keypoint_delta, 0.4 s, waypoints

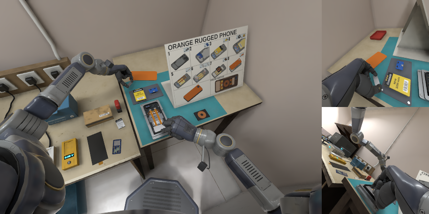R 11 557 255, -67 67 32, -60 -75 28, 0, tips 21 44 80, 18 47 124, 6 43 74, -10 40 66, -22 39 60. L -167 550 521, 39 90 -18, -43 1 -90, 15, tips 15 -26 124, 15 -68 126, 7 -44 66, -10 -42 59, -22 -41 54. Base. Head 6 56. Camera 603, 0 83 56, 100 0 0

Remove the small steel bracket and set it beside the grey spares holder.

R500500500500500499500500499t500500501i500501500m500499500r500500500l500500500 L487531512508500518495500492t501493498i501508498m500500500r500500500l500500499 B500500500 E499500
